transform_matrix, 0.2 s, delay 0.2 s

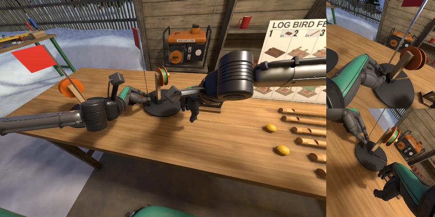R 482 -6 58, -1 -1 -100, 91 42 -1, 40, tips 15 19 125, 23 74 126, 7 74 125, -10 40 66, -21 39 60. L 541 168 62, 53 -60 -60, -77 -63 -5, 1, tips 16 -36 123, 16 -59 125, 6 -45 63, -10 -43 56, -22 -42 51. Base. Head 11 30. Camera 215 18 356, 67 17 -72, 19 -98 -6
right matrix: -0.417 0.909 -0.011 0.482 0.909 0.417 -0.009 -0.006 -0.004 -0.014 -1.000 0.058; gripper: 0.040; thumb: 0.015 0.019 0.125; index: 0.023 0.074 0.126; middle: 0.007 0.074 0.125; ring: -0.010 0.040 0.066; little: -0.021 0.039 0.060
left matrix: 0.346 -0.773 0.532 0.541 -0.489 -0.632 -0.601 0.168 0.801 -0.052 -0.596 0.062; gripper: 0.001; thumb: 0.016 -0.036 0.123; index: 0.016 -0.059 0.125; middle: 0.006 -0.045 0.063; ring: -0.010 -0.043 0.056; little: -0.022 -0.042 0.051
base: 0.000 0.000 0.000
head: 0.198 0.516

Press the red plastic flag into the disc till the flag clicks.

right matrix: -0.417 0.909 -0.011 0.482 0.909 0.417 -0.009 -0.007 -0.004 -0.014 -1.000 0.058; gripper: 0.041; middle: 0.007 0.073 0.125; little: -0.022 0.040 0.059
left matrix: 0.346 -0.773 0.531 0.541 -0.488 -0.632 -0.602 0.168 0.801 -0.051 -0.596 0.055; gripper: 0.000; thumb: 0.021 -0.071 0.104; index: 0.024 -0.024 0.105; little: -0.021 -0.041 0.051
head: 0.196 0.517
